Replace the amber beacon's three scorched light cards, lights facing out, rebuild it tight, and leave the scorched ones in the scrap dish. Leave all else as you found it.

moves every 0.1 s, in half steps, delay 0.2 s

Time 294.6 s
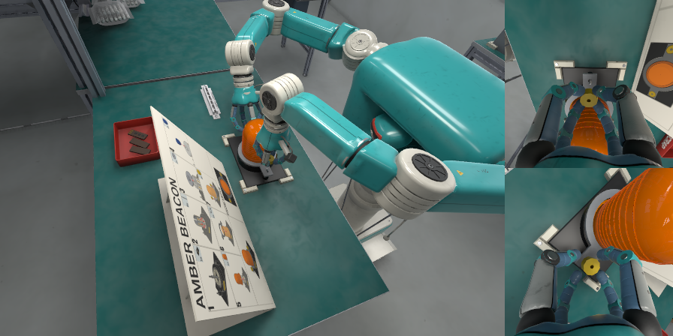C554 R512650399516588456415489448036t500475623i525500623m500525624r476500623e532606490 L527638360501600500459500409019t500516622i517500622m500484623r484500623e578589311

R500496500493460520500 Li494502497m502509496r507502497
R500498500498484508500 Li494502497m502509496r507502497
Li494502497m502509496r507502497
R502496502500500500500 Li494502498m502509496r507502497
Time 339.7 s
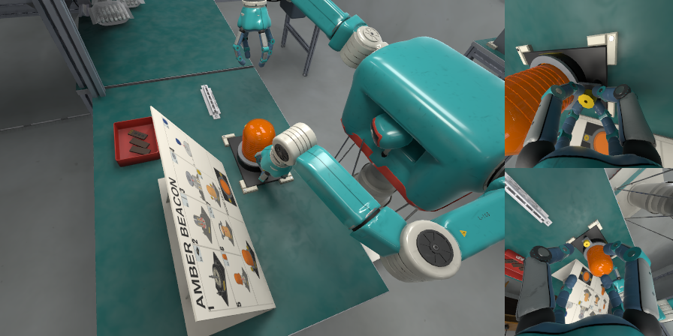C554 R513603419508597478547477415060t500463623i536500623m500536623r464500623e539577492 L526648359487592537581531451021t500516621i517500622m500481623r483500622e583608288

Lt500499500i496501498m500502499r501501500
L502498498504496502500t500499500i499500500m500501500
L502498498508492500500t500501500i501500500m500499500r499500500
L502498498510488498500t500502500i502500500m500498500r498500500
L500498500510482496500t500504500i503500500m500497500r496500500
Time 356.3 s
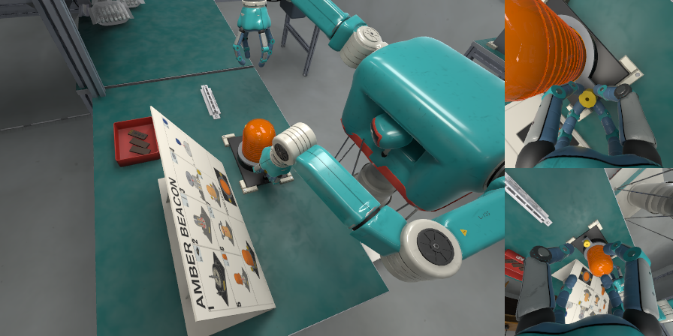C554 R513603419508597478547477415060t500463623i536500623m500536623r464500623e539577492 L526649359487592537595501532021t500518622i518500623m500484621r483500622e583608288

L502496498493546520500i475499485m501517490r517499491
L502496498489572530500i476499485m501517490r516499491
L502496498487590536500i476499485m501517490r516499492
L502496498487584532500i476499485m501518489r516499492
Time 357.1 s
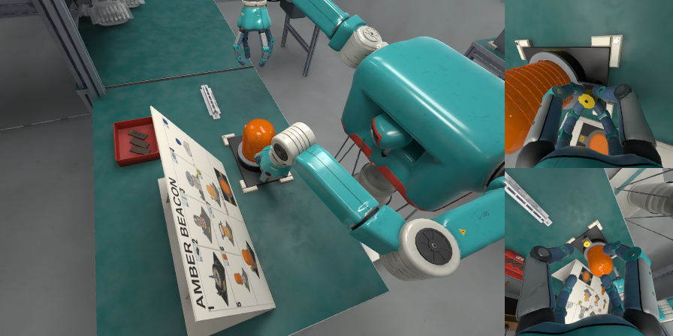C554 R513603419508597478547477415060t500463623i536500623m500536623r464500623e539577492 L526649359487592537582531452019t500516621i516500622m500484622r484500621e583608288

Li478498486m501521487r517498491
Lt500493497i483498490m501516490r513498493
L502496496504498502500t500498499i494499497m500506497r505499498
L502496496508494502500t500501500i501500500m500499500r499500500
L502496496510488500500t500502500i502500500m500498500r498500500
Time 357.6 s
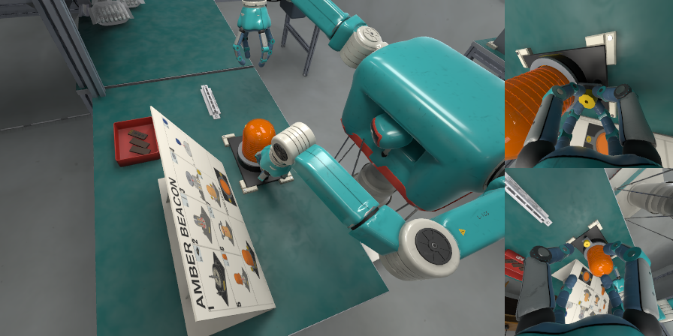C554 R513603420508597478547477415060t500463623i536500623m500536623r464500623e539577492 L527649359487592538581532451019t500516621i516500622m500483622r484500622e583609288

L500496498510482498500t500503500i502500500m500498500r497500500
L500496498512472492500t500504500i502500499m500498499r496500500
L502498498515458483500r497500500
L502498500517436471500t500501500i501500499
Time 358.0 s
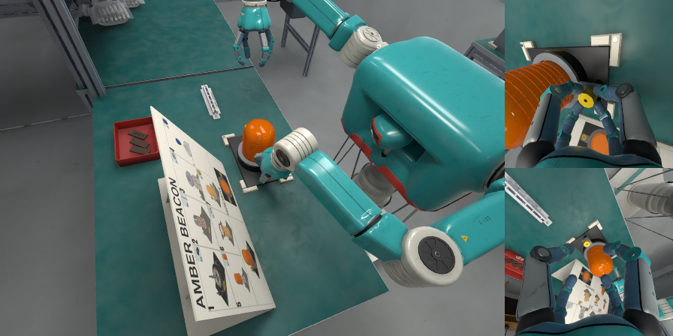C554 R513603419508597478547477415060t500463623i536500623m500536623r464500623e539577492 L526648359484589543588532464025t500519621i520500623m500480622r481500622e585611285

L502498500515418459500m500499500
L502498500516406453500r498500501
L502498500516404453500
L502498500515416459500i499500500r497500501
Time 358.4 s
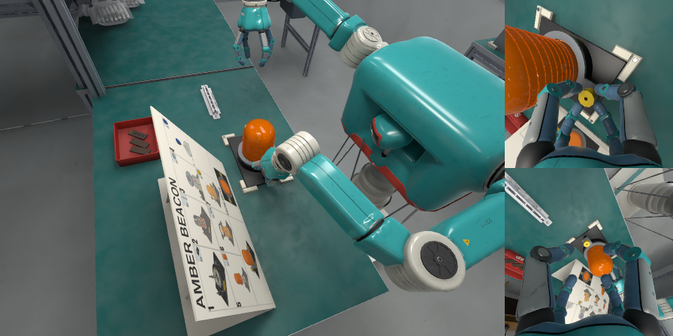C554 R513603419508597478547477415060t500463623i536500623m500536623r464500623e539577492 L526648359484588544597507521028t500520621i522500622m500479622r481500621e585611284

L500498502511436470500
L500498502507464482500r497500501
hold
Lt500499500r497500501
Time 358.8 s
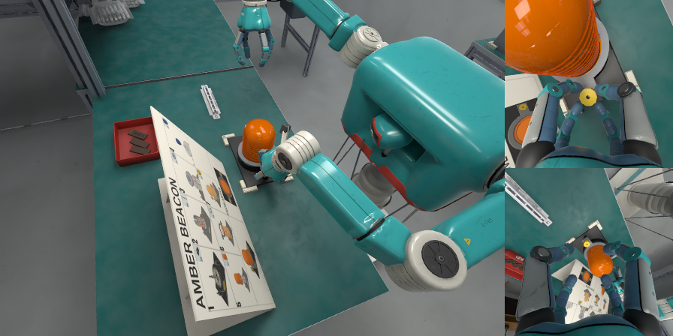C554 R513603419508597478547477415060t500463623i536500623m500536623r464500623e539577492 L526648359484588544576483563028t500521621i521500622m500479622r480500621e585610284

hold
Lt500504502i498500501m500501501r499500502
L502498502496506502500i497500501m500502501r500500502
L502498502492512504500r501500502
L500500502488524508500i501500500m500503500r502500501
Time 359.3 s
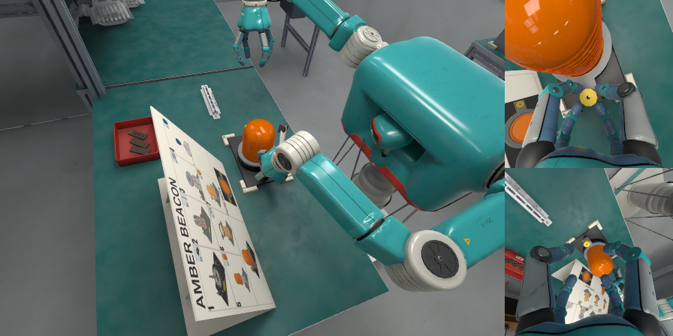C554 R513603419508597478547477415060t500463623i536500623m500536623r464500623e539577492 L527648359484589543576483562030t500523623i521500623m500479623r480500622e585610285

L500500502486536514500t500497499i496500498m500502499r502500499
L502500502487542516500t500495498i492500496m500505497r504500498
L502498502486540514500m500504498
L502498500490526508500t500497499i492500497m500504499r503500499
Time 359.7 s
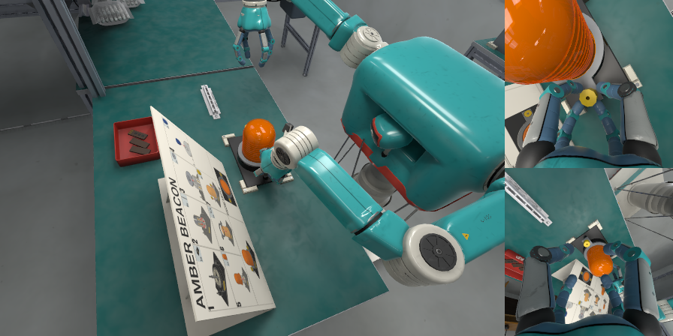C554 R513603419508597478547477415060t500463623i536500623m500536623r464500623e539577492 L526648359485591539590496544026t500522622i520500623m500483622r482500622e584608287

hold
Lt500499500
hold
L502496500500502500500t500498499i490500496m500504498r504500498
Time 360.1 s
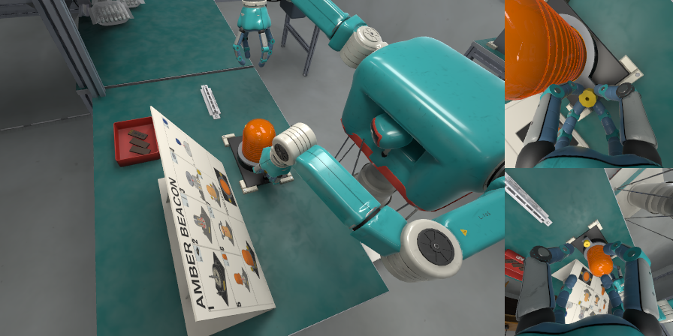C554 R513603419508597478547477415060t500463623i536500623m500536623r464500623e539577492 L526649359486592537594501534022t500519621i519500623m500484621r483500621e583608288

L502496500500508504500t500493497i484500493m500511494r511500495
L502496500498516508500t500489495i478500488m500517490r517500491
L504496500494530512500i478500488
L504496500493548518500
L502496500489572528500
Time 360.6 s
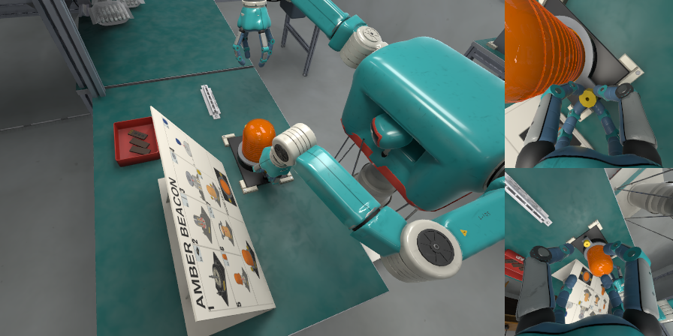C554 R513603419508597478547477415060t500463623i536500623m500536623r464500623e539577492 L526649359486592537597504525018t500517621i518500622m500486621r485500621e583608288

L504496500487592536500
L504496498487588534500
L502496498491570528500
L502496498495542516500m500518489
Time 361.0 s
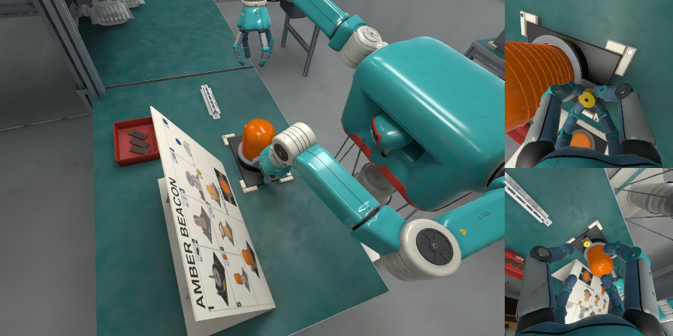C554 R513603419508597478547477415060t500463623i536500623m500536623r464500623e539577492 L526649359487592537593525472019t500517620i518500622m500485621r485500621e583608288

hold
hold
Lm500517490r513500493
L502496500500500500500
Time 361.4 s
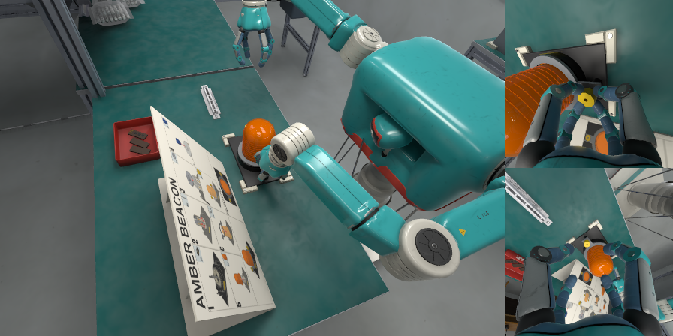C554 R513603419508597478547477415060t500463623i536500623m500536623r464500623e539577492 L526649359487592537581531450019t500517621i519500623m500485621r486500620e583608288

hold
hold
hold
L502496500500500500500
hold
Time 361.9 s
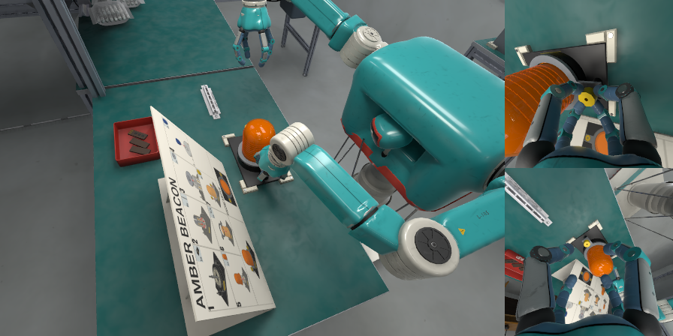C554 R513603419508597478547477415060t500463623i536500623m500536623r464500623e539577492 L526648359487592537581531451019t500518621i519500623m500486621r486500620e583608289

Lm501516490
Li477499487m501516491
L502496500500500500500m502516491
Lm502516491r512500494
Lm502515491
Lm502515491
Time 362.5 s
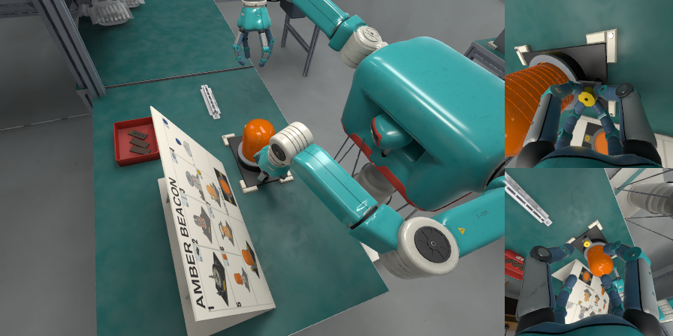C554 R513603419508597478547477415060t500463623i536500623m500536623r464500623e539577492 L526648359488592536582530452019t500518621i519500623m500486621r486500620e583608289

Lm502515491
L504498500502500504500t500494497i486500493m501509495r507500496
L506496500506500506500t500499500i499500500m500501500r501500500
L508496498508498504500t500501500i501500500m500499500r499500500
L508496498510492500500t500503500i502500500m500498500r498500500
L506496500512480496500i501500499m500499499r498500500
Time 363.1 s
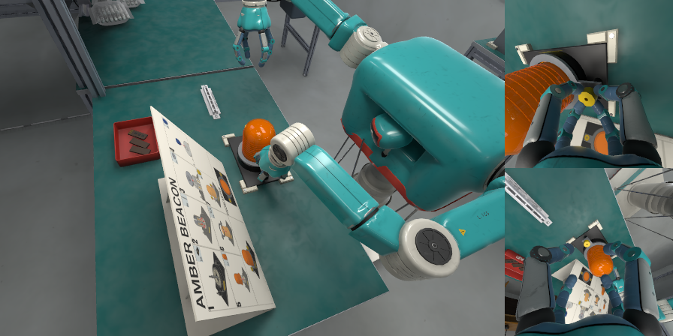C554 R513603419508597478547477415060t500463623i536500623m500536623r464500623e539577492 L526648359486591539582532453021t500519621i521500624m500484622r485500621e584609287

L504496502514466488500t500502500i501500499
L502496500515448477500t500499500
L500496500517428467500r499500499
L502498500515418461500m500501499r500500499
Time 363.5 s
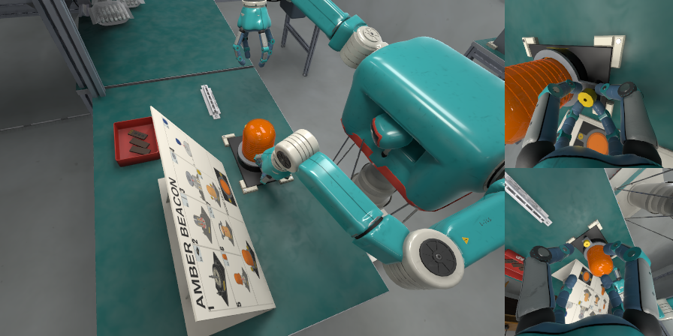C554 R513603419508597478547477415060t500463623i536500623m500536623r464500623e539577492 L527648359484589544591530473027t500521621i522500623m500481622r483500621e585611285

L502498500515420461500
L502496500513424464500
L502496502513428464500
L500496502513430466500
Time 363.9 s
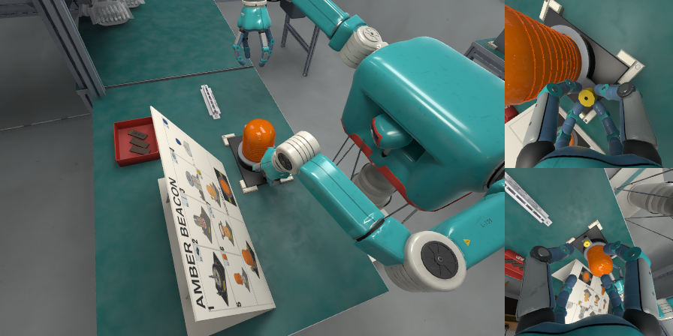C554 R513603419508597478547477415060t500463623i536500623m500536623r464500623e539577492 L526648359483588544595503531024t500520621i523500623m500482621r483500620e586610284

L500498502513434468500t500501501i502500500m500496501r497500501
L502498500509450476500
L502498500504476488500r497500501
Lt500501500r498500501
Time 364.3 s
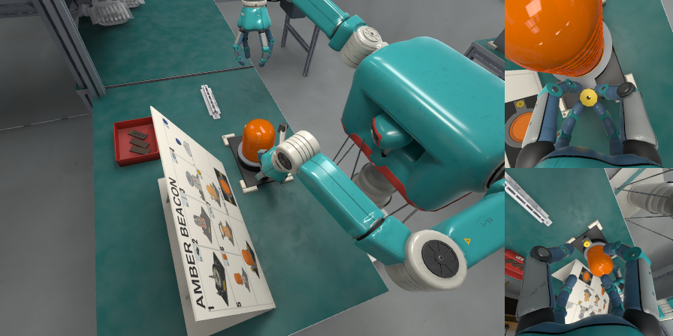C554 R513603419508597478547477415060t500463623i536500623m500536623r464500623e539577492 L526648359484588544567477571026t500521622i523500623m500481621r482500621e585610284

Lt500502500m500498500r498500501
Lr498500501
hold
Lr498500501
Lr497500501
hold
Lt500498501i496500500m500502501r501500502
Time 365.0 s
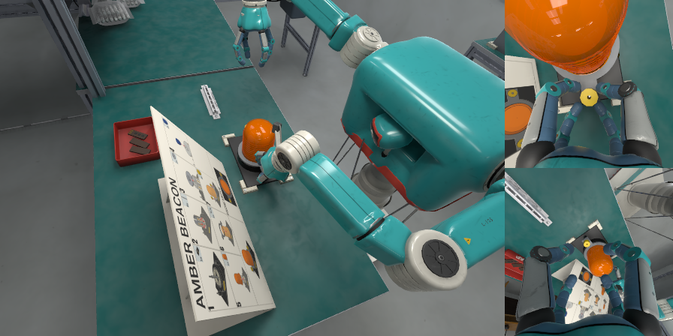C554 R513603419508597478547477415060t500463623i536500623m500536623r464500623e539577492 L526648359484588544562475574032t500523622i525500623m500477622r479500621e585610284

L502496502496506502500
L502496502490518506500t500497501i496500500m500503501r502500501
L502498504486532512500t500496500i496500500m500504500
L502498502487542516500t500498499i496500499m500504499r503500499
L502498502487546516500t500496498i493500497m500506497r507500497
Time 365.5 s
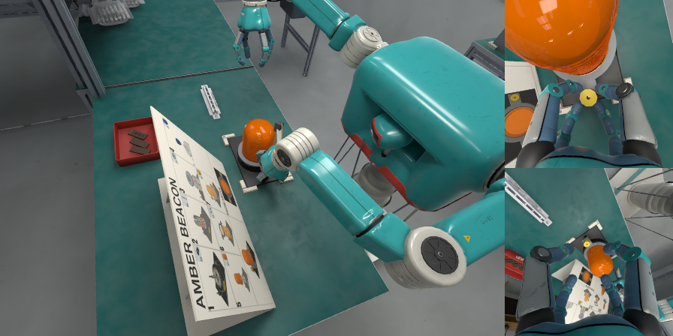C554 R513603419508597478547477415060t500463623i536500623m500536623r464500623e539577492 L527648359485590540572482567026t500520623i521500623m500480623r481500623e584609286

L502498502487546516500r506500498
L504496502489544516500t500498500i495500499m500503499r504500499
L504496502494536514500
L502496502498520508500i494500498m500503499r504500499
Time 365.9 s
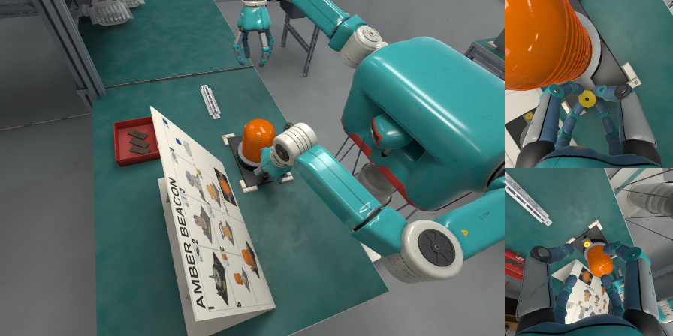C554 R513603419508597478547477415060t500463623i536500623m500536623r464500623e539577492 L527648359486592537592498540021t500517622i520500623m500483622r484500622e584607288

Lt500498499i492500497m500505498r505500498
Li492500496
hold
L502496502500504502500t500495498i487500494m500510496r510500496
L502496502498510506500t500490495i480500490m500517492r517500491
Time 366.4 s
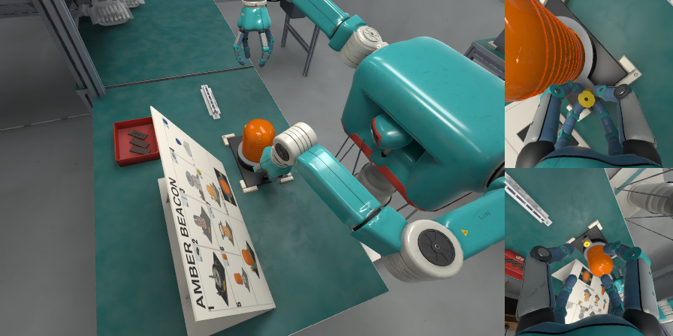C554 R513603419508597478547477415060t500463623i536500623m500536623r464500623e539577492 L527648359487592537595501532021t500517622i520500623m500483622r484500622e584608288

L502496502496522510500t500488493i477500487m500520489r521500488
L502496502494538514500
L502496502493560522500t500489494i476499487
L502494504489584532500t500491495i476499486
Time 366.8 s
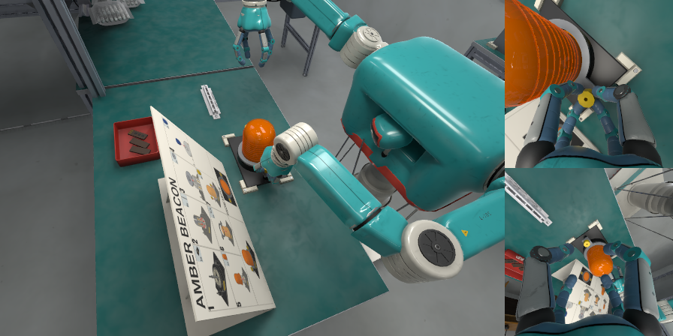C554 R513603419508597478547477415060t500463623i536500623m500536623r464500623e539577492 L527648359486592536598508517018t500515621i520500623m500483622r485500621e584608288

L502494504487592536500t500491496i475499486r516499491
L504494504489580532500i477499486m501521488r516499491
L504496502493558522500i478499487m501521488r517499491
L504496502496530512500t500490495i478499487m501520488r518499490
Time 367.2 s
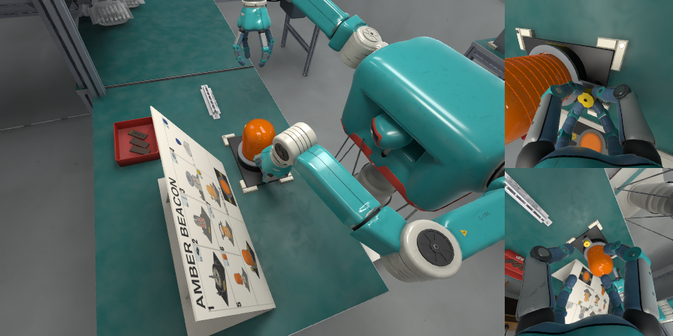C554 R513603419508597478547477415060t500463623i536500623m500536623r464500623e539577492 L527648359486592537587529460019t500515621i518500623m500483622r486500621e583608288

Li478499487m501521488r517499491
Lt500492496i477498487m501522488r515498492
Li477498486m501522487r515498492
L502496502500500500500i477498486m502522487r515498492
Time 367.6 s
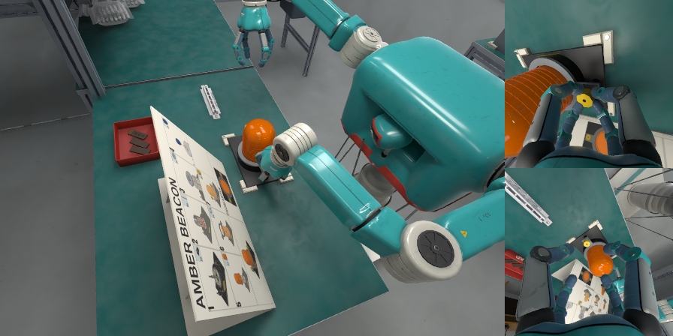C554 R513603419508597478547477415060t500463623i536500623m500536623r464500623e539577492 L527648359486592537580532449019t500514620i519500623m500482623r487500621e584608288

Li477498486m502522487r515497492
Li476497486m502522487r514497492
Li476497486m502522487r514497492
Li476497486m502522487r514497492
L502496500500500500500i476496486m503523487r514496492
Li476496485m503523486r514496492
Li476496485m503523486r514496492
Lt501494497i476496486m503523486r514496493
L502496502t500496498i484498492m502516492r509497496
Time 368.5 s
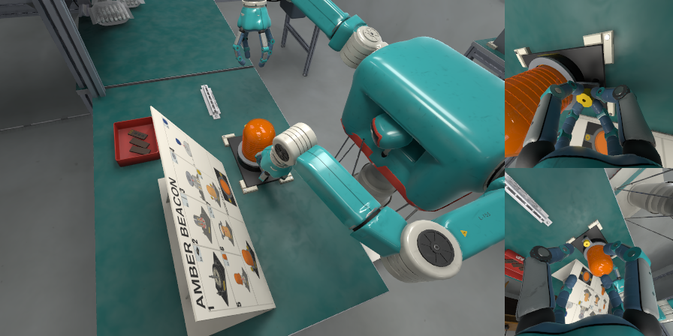C554 R513603419508597478547477415060t500463623i536500623m500536623r464500623e539577492 L527648358487592536581532450019t500514620i519500623m500482623r488500621e584608288

L502496504500504502500t500499499i496499498m501504498r502499499
L504494506502506502500t500501500i501500500m500499500r499500500
Lt500502500i502500500m500498500r498500500
Lt500503500i503500500m500497500r497500500
Lt500506501i505500500m500496500r493500500
Lt500516501i513500500m500486499r482500500
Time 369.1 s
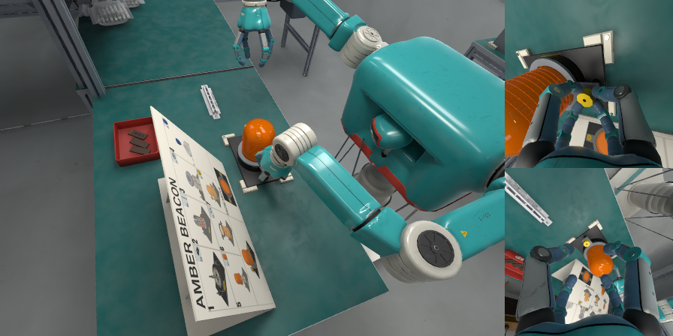C554 R513603419508597478547477415060t500463623i536500623m500536623r464500623e539577492 L527648359487592537579532448024t500516621i521500623m500479623r485500622e584608288

Lt500518502i514500500m500485500r476500500
Lm500488500r483500501
Lt500507501m500494500r492500501
Lm500498500r499500501
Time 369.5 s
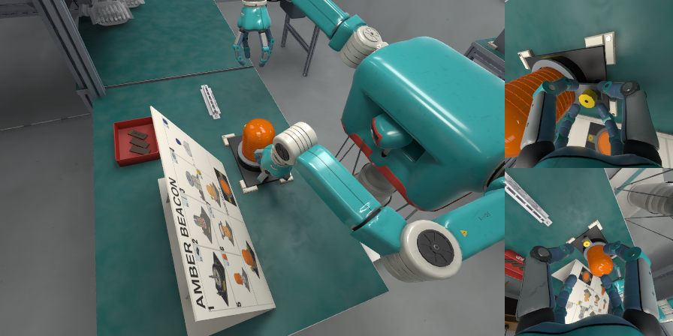C554 R513603419508597478547477415060t500463623i536500623m500536623r464500623e539577492 L527648359487592538579533448052t500532622i533500623m500467623r467500622e584608288

hold
Lt500501500
hold
L502490498
L506470490
L511444480498494498500
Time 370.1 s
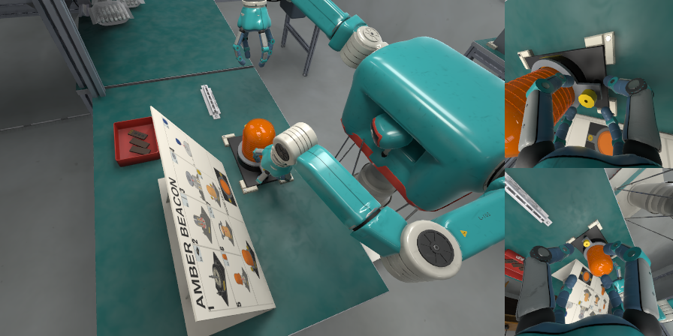C554 R513603419508597478547477415060t500463623i536500623m500536623r464500623e539577492 L527648359487592537579533448060t500537623i537500623m500463623r463500623e584608288

L519416471498484492500
L529394467496472486500
L537380465493460482500
L539378467491454480500
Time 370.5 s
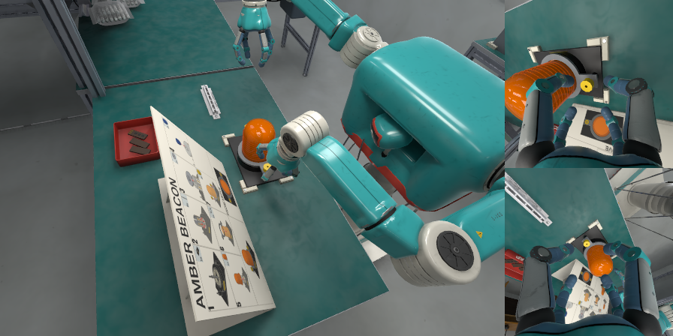C554 R513603419508597478547477415060t500463623i536500623m500536623r464500623e539577492 L531632353488593534586527457060t500537623i537500623m500463623r463500623e586598284

L537384469491454480500
L533396471493458484500
L527422479496468488500
L518450487496480492500
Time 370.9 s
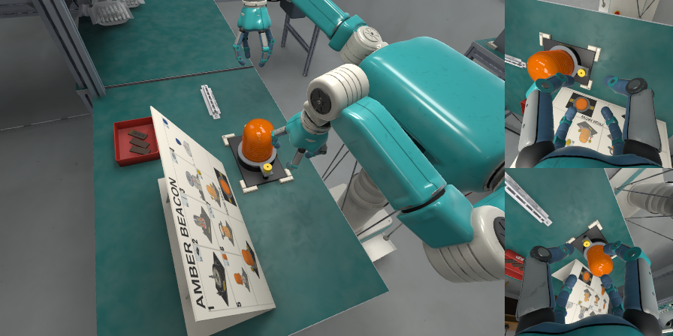C554 R513603419508597478547477415060t500463623i536500623m500536623r464500623e539577492 L538608346490596525598513487060t500537623i537500623m500463623r463500623e589582283

L508476494
hold
L502498500500500500500
hold
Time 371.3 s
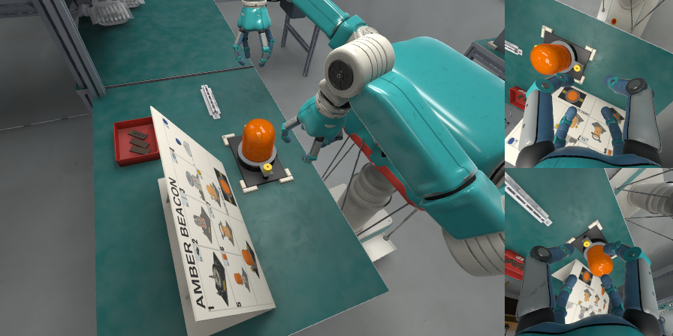C554 R513603419508597478547477415060t500463623i536500623m500536623r464500623e539577492 L541601344492597523599510495060t500537623i537500623m500463623r463500623e591578283

hold
hold
hold
hold
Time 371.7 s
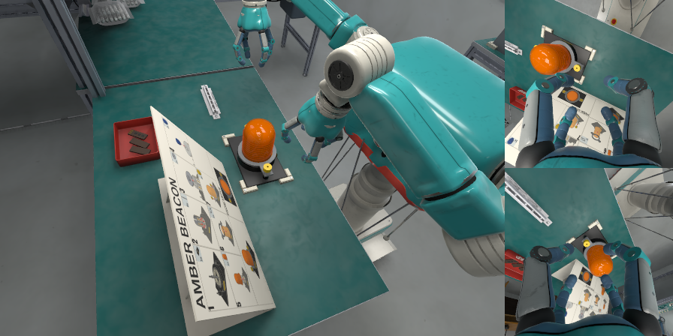C554 R513603419508597478547477415060t500463623i536500623m500536623r464500623e539577492 L541602344492597523599510496060t500537623i537500623m500463623r463500623e591578283

L502496502
hold
hold
hold
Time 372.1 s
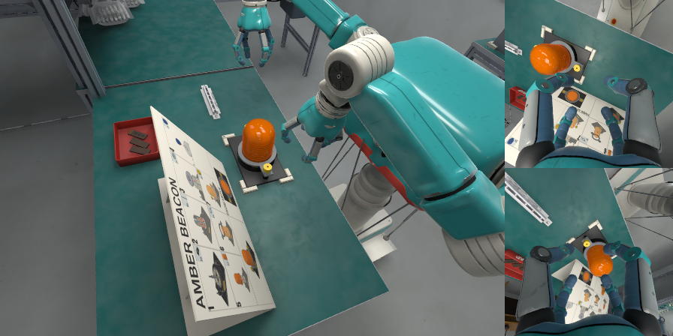C554 R513603419508597478547477415060t500463623i536500623m500536623r464500623e539577492 L541602344492597523599510496060t500537623i537500623m500463623r463500623e590578283

done
